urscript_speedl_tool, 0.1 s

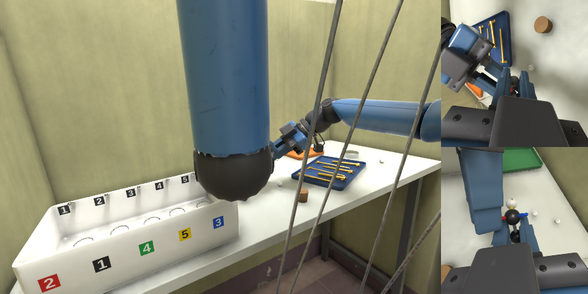R 141 212 646, -79 59 18, -11 -41 90, 19. L 136 189 603, 67 72 18, -66 69 -30, 16. Base. Camera 322, -2 26 97, 100 8 0

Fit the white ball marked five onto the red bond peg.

speedl(in_tool([0.000, 0.000, 0.000, 0.00, 0.00, 0.00]), a=5) # right
rq_move(255) # right
speedl(in_tool([-0.039, -0.002, 0.000, 0.00, 0.00, 0.00]), a=5) # left
rq_move(255) # left
set_base([0.000, 0.000, 0.00])
